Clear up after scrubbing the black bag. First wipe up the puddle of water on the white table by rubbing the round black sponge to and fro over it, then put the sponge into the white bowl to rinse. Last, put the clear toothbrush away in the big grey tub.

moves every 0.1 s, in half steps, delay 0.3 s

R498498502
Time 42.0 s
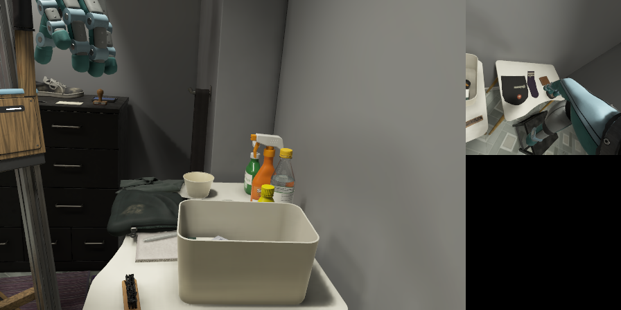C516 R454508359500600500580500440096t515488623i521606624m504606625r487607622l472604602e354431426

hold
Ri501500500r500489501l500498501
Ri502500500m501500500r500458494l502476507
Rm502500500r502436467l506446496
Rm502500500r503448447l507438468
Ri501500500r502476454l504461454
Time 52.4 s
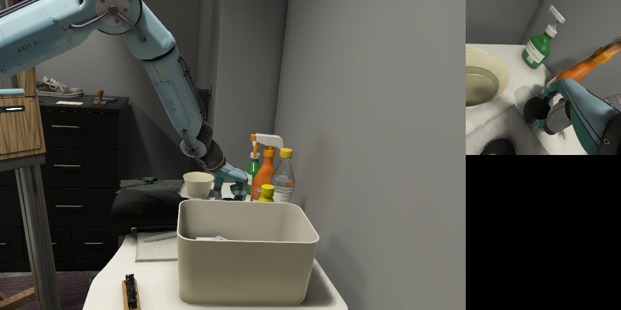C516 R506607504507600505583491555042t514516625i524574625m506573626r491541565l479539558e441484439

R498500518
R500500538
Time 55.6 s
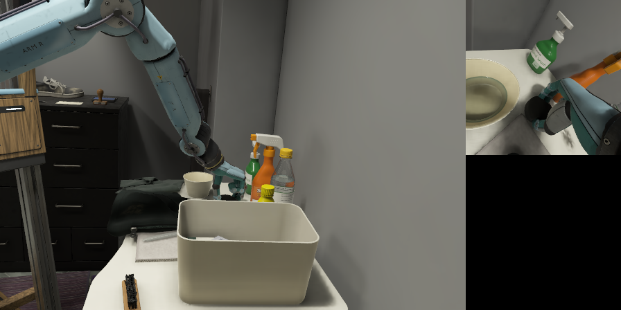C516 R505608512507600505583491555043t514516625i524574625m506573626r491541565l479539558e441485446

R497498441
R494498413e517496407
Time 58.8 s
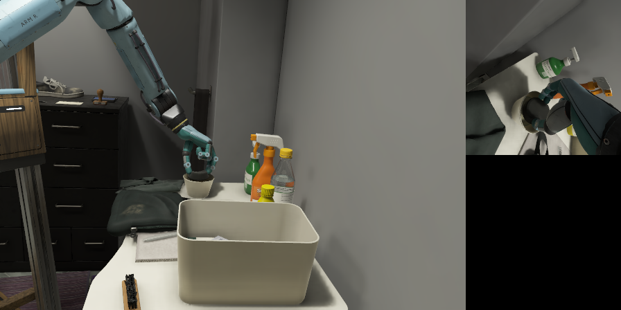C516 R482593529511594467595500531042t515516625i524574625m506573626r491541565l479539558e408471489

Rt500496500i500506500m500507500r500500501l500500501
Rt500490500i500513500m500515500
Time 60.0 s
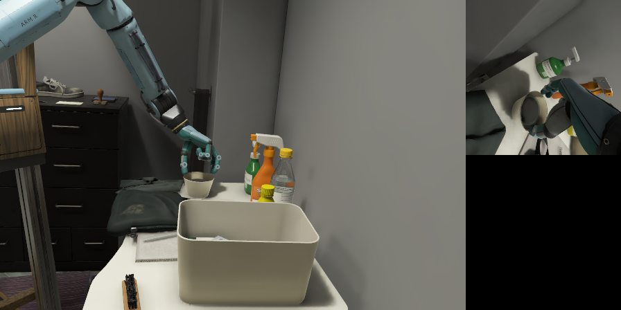C516 R482593529511594467595500531073t515503624i524591625m507591625r491541566l479539559e408471489

R498440500
R498448500
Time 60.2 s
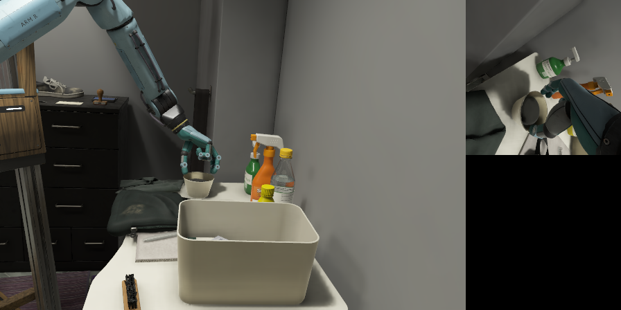C516 R482593529511594467595500531072t515503624i524591625m506590625r491541566l479539559e408471489

R498466500
hold
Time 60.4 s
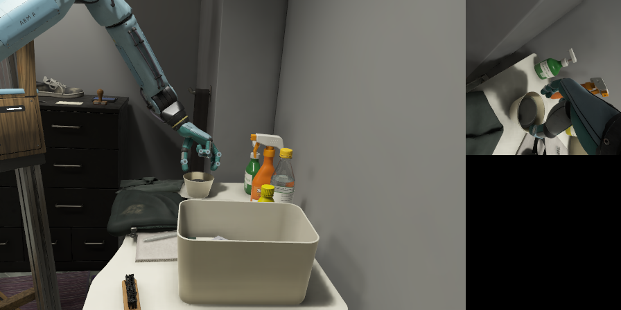C516 R482590529511594468595500531072t515503624i524591625m506590625r491541566l479539559e408469487

hold
hold
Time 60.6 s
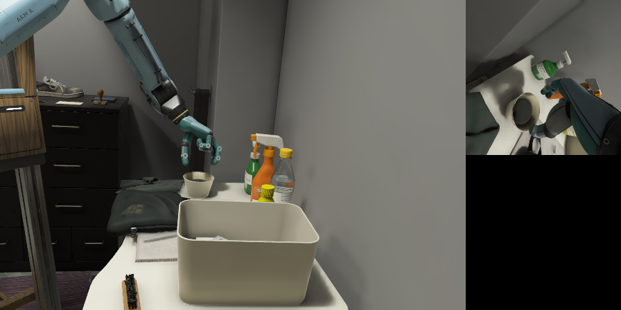C516 R482585529511594468595500531072t515503624i524591625m506590625r491541566l479539559e407467485

hold
Rt500499500i500501500m500499500
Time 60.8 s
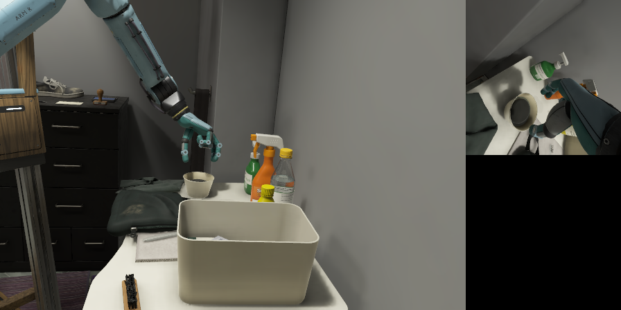C516 R482583529511594468595500532072t515503624i524591625m506590625r491541566l479539559e406466484

Rt500496500i498505500m499488498
Rt500491500i495510500m498468483
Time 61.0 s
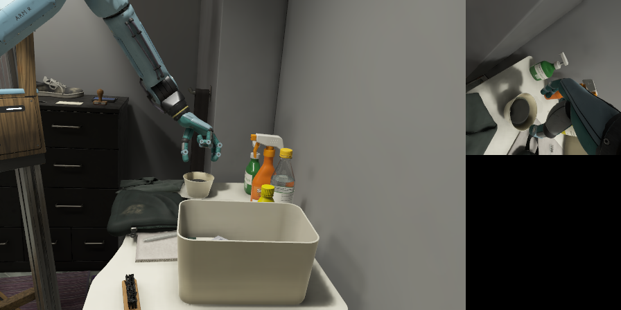C516 R482583529511594468595500531072t515503624i524591625m506590625r491541566l479539559e406466484

Rt500487500i494512499m499457461
Rt500488499i494510498m501468455
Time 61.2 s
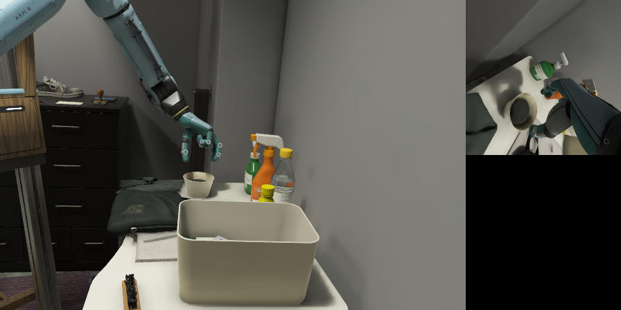C516 R482583529511594468595500531072t515503624i524591626m506590625r491541566l479539559e406466484

Ri496505498m501485468
hold
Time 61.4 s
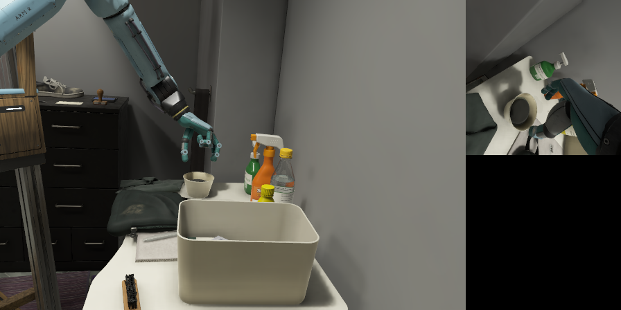C516 R482583529511594468595500531072t515500624i522596626m505576621r491541566l479539559e406466484

Rm500499495
hold
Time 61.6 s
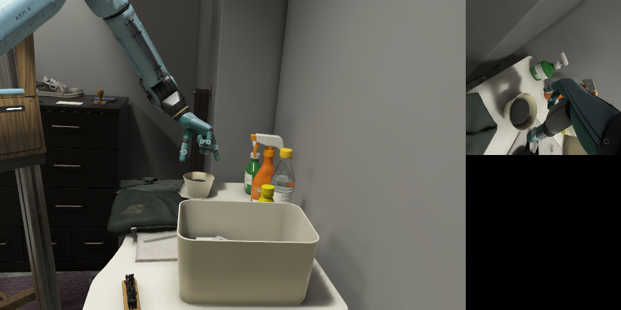C516 R482583529511594467595500531070t515491624i518604625m505547590r491541566l479539559e406466484

hold
hold
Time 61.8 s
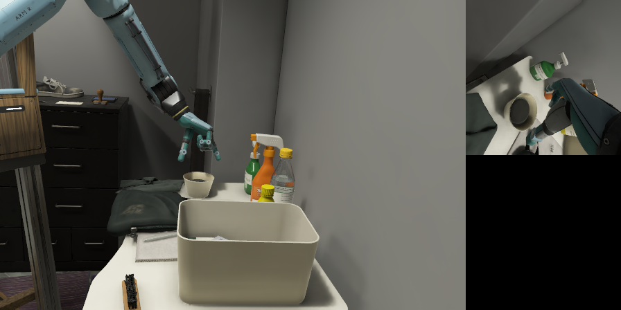C516 R482583529511594467595500531072t515488623i516605624m506544577r491541566l479539559e406466484

hold
hold
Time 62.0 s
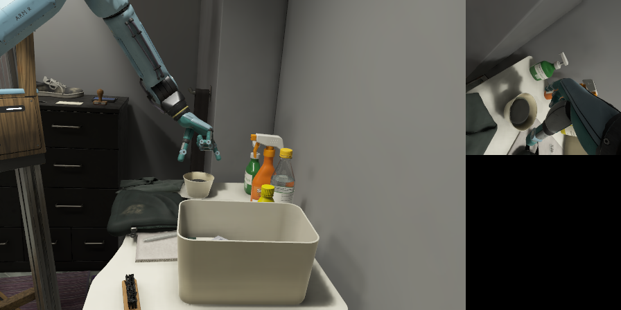C516 R482583529511594467595500531072t515488623i516606624m506544575r491541566l479539559e406466484

R496496483502508500500t500502501i500491502
R494496467504516498500t499505501i499488502
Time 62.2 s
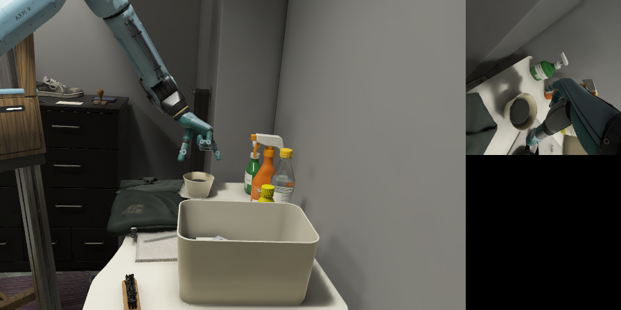C516 R482583529511594467595500531072t515488623i516606623m506544575r491541566l479539559e406466484

R491496441506528497500t499508501i499486501e485484492
R489498422509536495500t500511501i500488495e481480490
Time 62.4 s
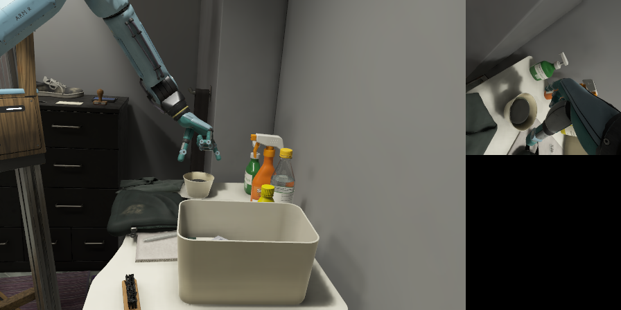C516 R482583529511594467595500531072t515488623i516606623m506544575r491541566l479539559e406466484

R487496406511542495500t500512500i500489489e481476486
R487496400513546495500i500490485
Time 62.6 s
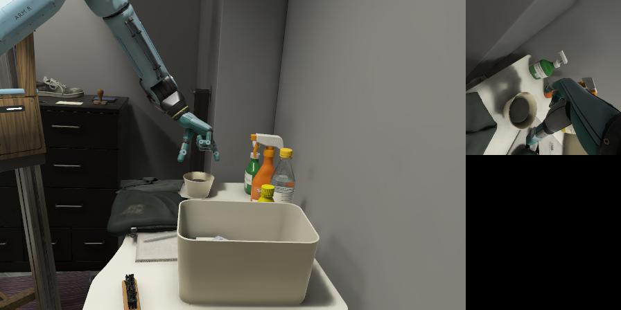C516 R482583527510594468596500528067t515489623i515598625m506544575r491541566l479539559e406465483

R486496398513548495500t500504498i501491487
R486498396513550495500t500504494i501491493
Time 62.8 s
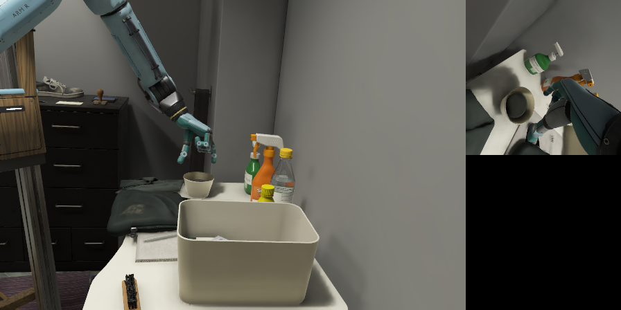C516 R481583522508595469598498520056t515495625i515590624m506544575r491541566l479539559e405464483

R486498396513550495500t500508487i501490497
R486498394513550495500t501511483i501494499
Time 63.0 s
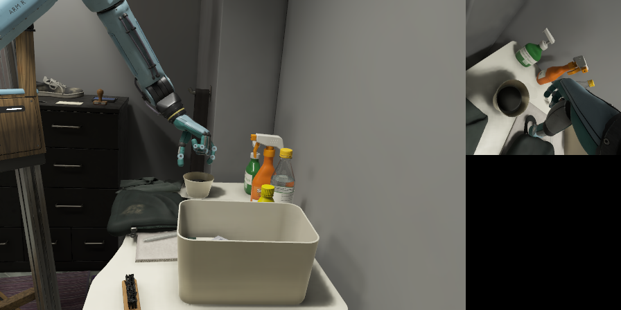C516 R480583514506596472600496508045t515503625i515582615m506544575r491541566l479539559e403462481

R486496394513548495500t501510487i501495500e493480475
R484498395513548495500t501510493i500495500
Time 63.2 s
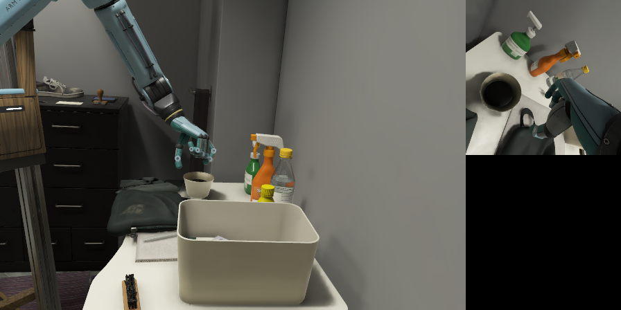C516 R479583506503597475600495494040t515505623i516576608m506544575r491541566l479539559e403460479

R486496396513548495500t501510498i500496500
R486498396513548495500t501506500i500499500
